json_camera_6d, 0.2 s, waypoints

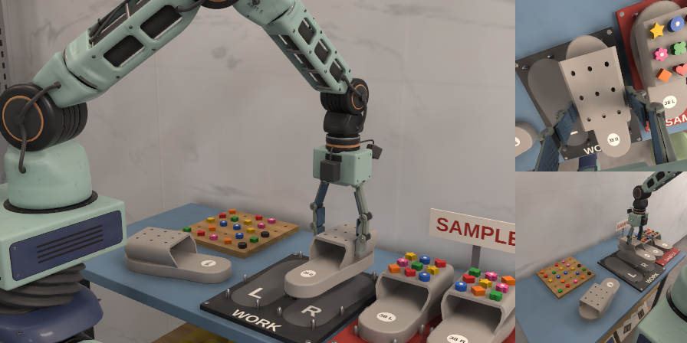R 158 133 1133, 0 97 24, 76 16 -63, 81. Base. Camera 536, -1 -97 -25
{"arm": {"position": [0.158, 0.133, 1.133], "rotation": [0.651, -0.186, 0.736, 0.759, 0.158, -0.631], "gripper": 0.081}, "base": [0.000, 0.000, 0.000]}

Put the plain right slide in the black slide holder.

{"arm": {"position": [0.155, 0.138, 1.128], "rotation": [0.617, -0.193, 0.763, 0.787, 0.149, -0.599], "gripper": 0.080}, "base": [0.000, 0.000, 0.000]}
